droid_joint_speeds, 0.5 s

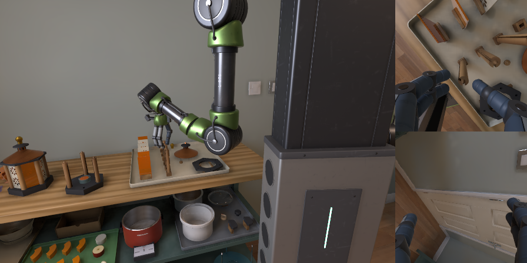R joints 6 -15 138 0 -105 0, 476 -259 247, 84 -8 -54, 53 -5 84, 126, tips 0 -75 146, 12 74 147, -12 74 147. L joints 56 -7 124 40 -105 114, 319 453 164, -1 1 -100, 91 -42 -1, 32, tips 0 25 145, 12 -24 146, -12 -24 147. Torso joints 751. Base. Camera -594 288 487, 96 1 -29, 0 -100 -3

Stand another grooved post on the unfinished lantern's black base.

[0.00, 0.00, 0.00, 0.00, 0.00, 0.00, 0.00, 0.000, 0.000, 0.000, 0.000, 0.000, 0.000, 0.000, 0.000, 0.000, -0.01, 0.00, 0.00, 0.00, 0.01, 0.00, 0.74, 0.000, 0.000, 0.000, 0.000, 0.000, 0.000, 0.000, 0.000, 0.000, 0.000, 0.000, 0.000, 0.000]
